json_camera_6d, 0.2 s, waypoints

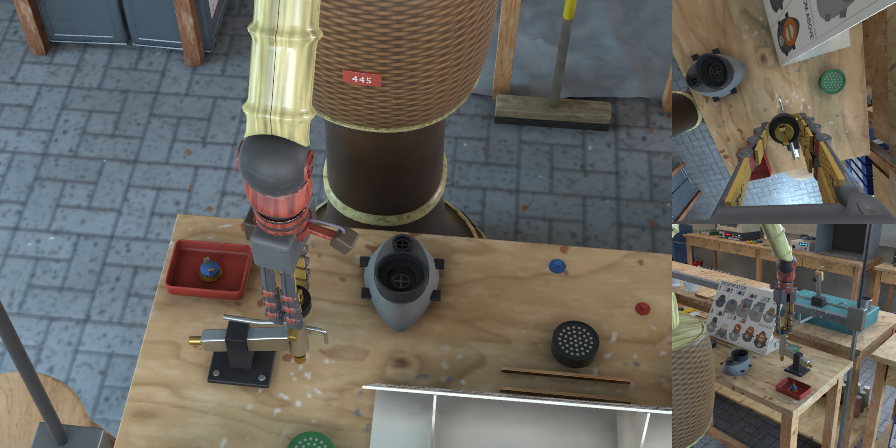R -56 96 1471, 4 60 80, -33 76 -56, 45. Camera 1405, -4 -61 -79
{"arm": {"position": [-0.056, 0.096, 1.471], "rotation": [0.942, 0.242, -0.232, -0.333, 0.759, -0.559], "gripper": 0.045}}

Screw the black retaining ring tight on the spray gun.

{"arm": {"position": [-0.057, 0.096, 1.471], "rotation": [0.760, 0.493, -0.424, -0.648, 0.622, -0.439], "gripper": 0.036}}
